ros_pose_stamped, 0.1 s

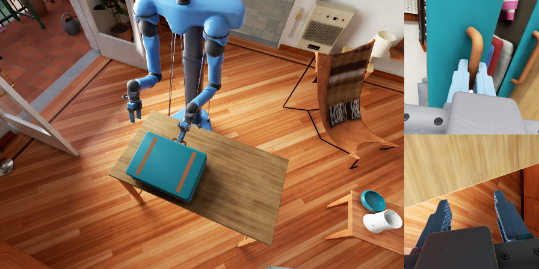R 491 -153 161, 47 14 -87, 88 0 47, 60. L 516 184 147, 86 0 -50, -50 -1 -86, 12. Base. Camera 1097 530 1310, -50 -17 -85, -39 92 4
right_pose: {position: {x: 0.4910, y: -0.1530, z: 0.1605}, orientation: {x: 0.672, y: 0.696, z: 0.219, w: 0.125}}
right_gripper: {position: 0.0600}
left_pose: {position: {x: 0.5159, y: 0.1838, z: 0.1465}, orientation: {x: -0.615, y: 0.611, z: -0.354, w: 0.351}}
left_gripper: {position: 0.0119}
base: {forward: 0.0000, left: 0.0000, turn_left: 0.000}

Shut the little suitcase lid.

right_pose: {position: {x: 0.4913, y: -0.1528, z: 0.1605}, orientation: {x: 0.672, y: 0.696, z: 0.219, w: 0.125}}
left_pose: {position: {x: 0.5124, y: 0.1856, z: 0.1302}, orientation: {x: -0.612, y: 0.612, z: -0.353, w: 0.355}}
left_gripper: {position: 0.0089}
base: {forward: 0.0001, left: -0.0002, turn_left: 0.000}
